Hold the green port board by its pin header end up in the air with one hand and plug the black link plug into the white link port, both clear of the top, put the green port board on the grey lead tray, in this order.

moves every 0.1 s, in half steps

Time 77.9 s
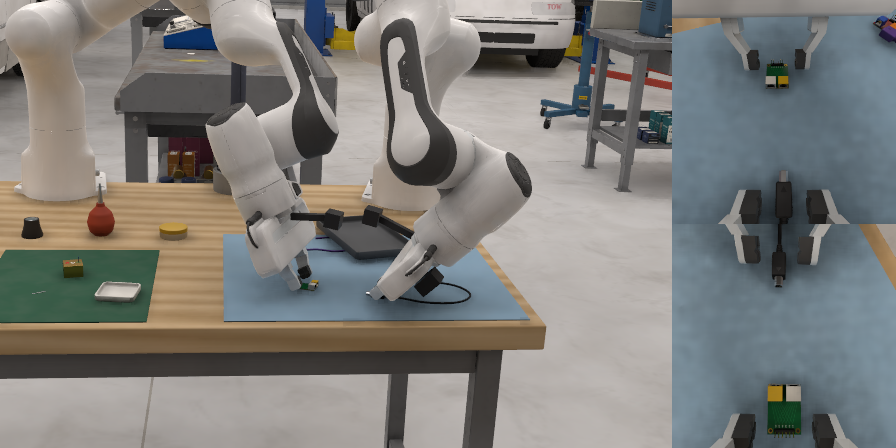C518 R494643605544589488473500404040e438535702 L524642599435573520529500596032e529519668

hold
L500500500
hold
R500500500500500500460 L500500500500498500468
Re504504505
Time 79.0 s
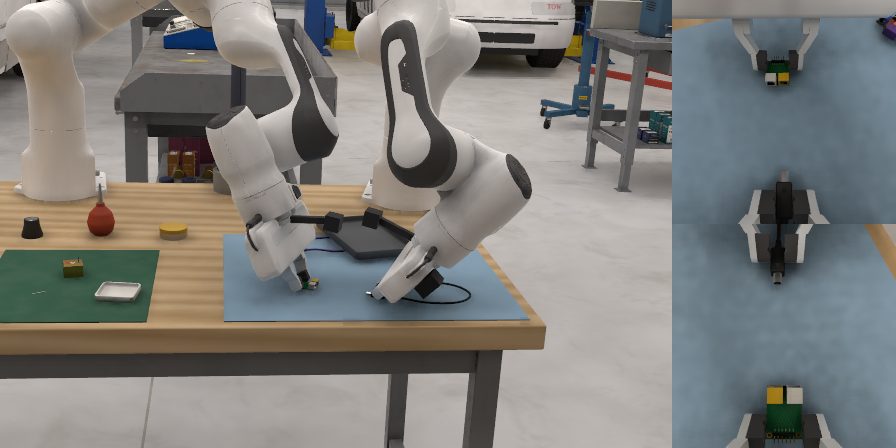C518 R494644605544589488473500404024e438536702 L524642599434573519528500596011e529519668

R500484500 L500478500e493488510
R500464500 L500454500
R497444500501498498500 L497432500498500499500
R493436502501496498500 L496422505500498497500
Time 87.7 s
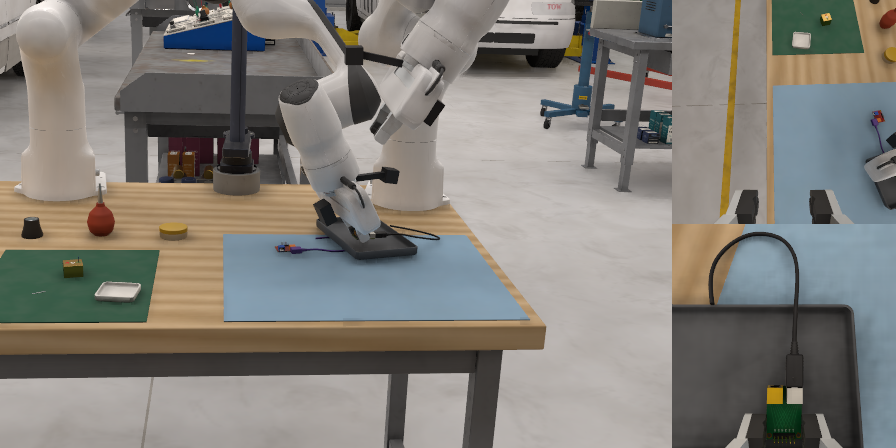C518 R518639653539591516538500407024e438526720 L519577582447585496492500600036e532491696

R500522500
R501514498500500500500
hold
hold
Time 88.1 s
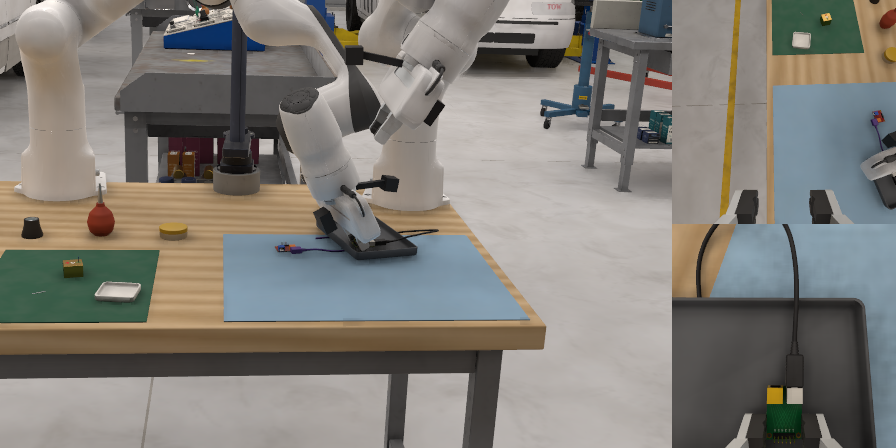C518 R518642653539590516538500407024e439528720 L519577582447585496492500600036e532491696

hold
hold
R500502500500500500512
R499496502
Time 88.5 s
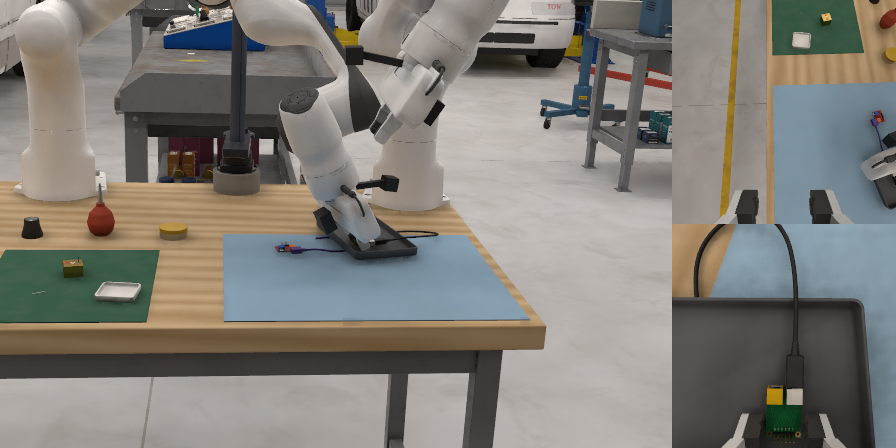C518 R518642653539590516538500407028e439528720 L519577582447585496492500600036e532491696

R496476502
R495450504
R484426508
R469414514e461432526
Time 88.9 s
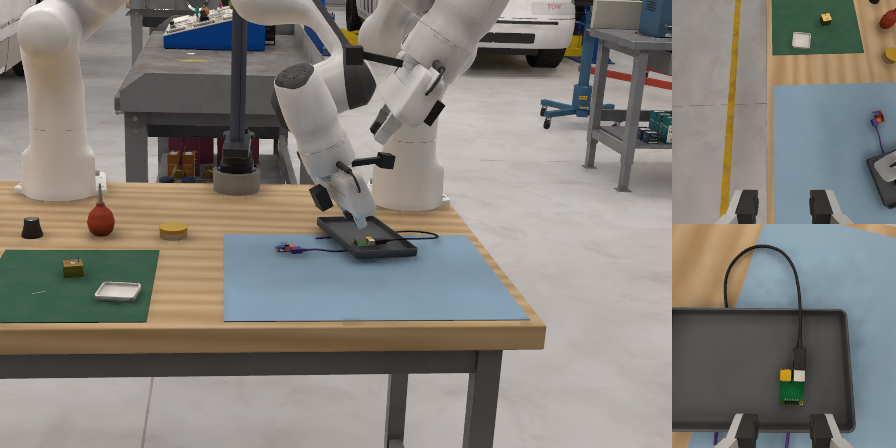C518 R515629655540590516538500407036e435520721 L519577582447585496492500600036e532491696

R450412523e447422530
R438422533e435418526
R433440532e436428519
R440462530500498503500
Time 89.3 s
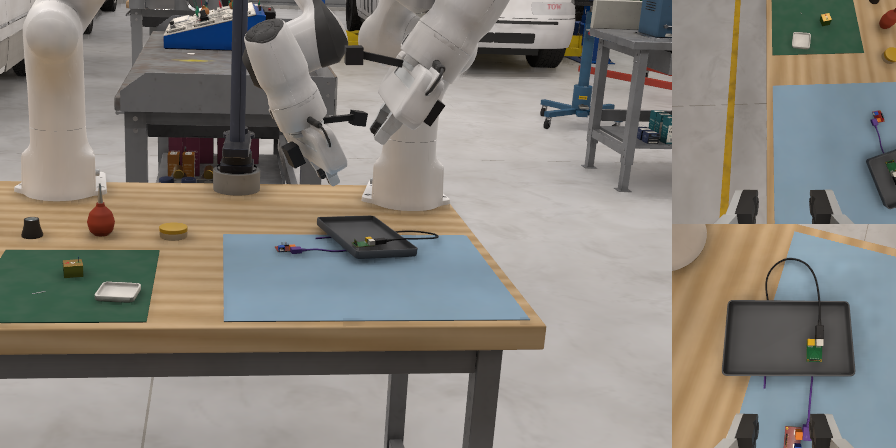C518 R503615660540590516537500407036e422503727 L519577582447585496492500600036e532491696

R452480524
R467492518
R483498510
hold
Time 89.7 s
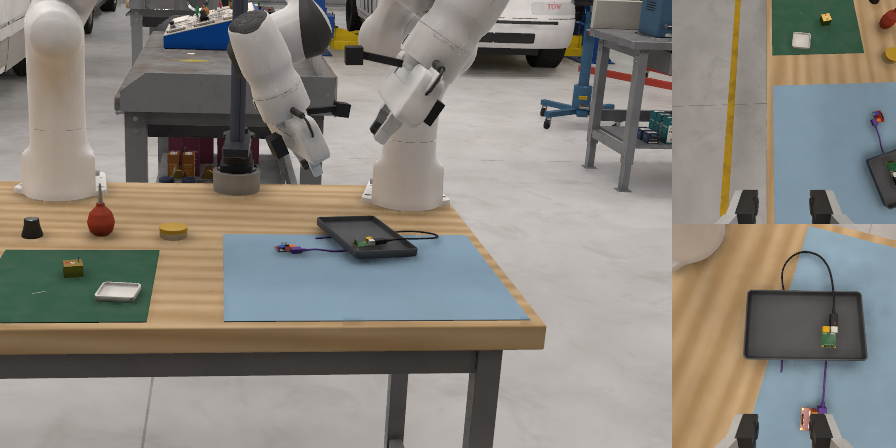C518 R496612664540590516538500408036e415497727 L519577582447585496492500600036e532491696

hold
hold
hold
hold
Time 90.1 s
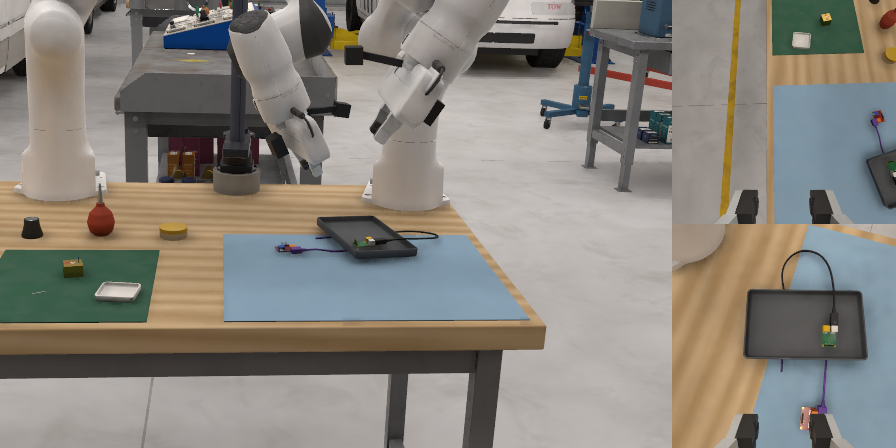C518 R496612664539591516538500408036e415497727 L519577582447585496492500600036e532491696

hold
hold
hold
hold
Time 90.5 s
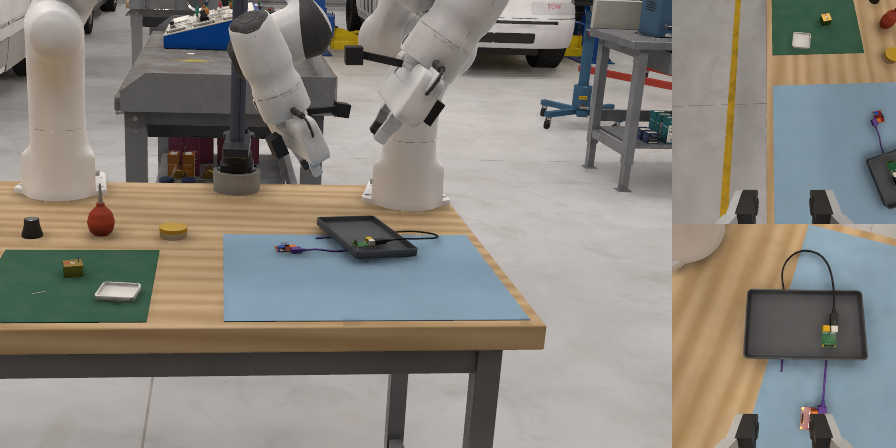C518 R496612664539591516538500408036e415497727 L519577582447585496492500600036e532491696

done
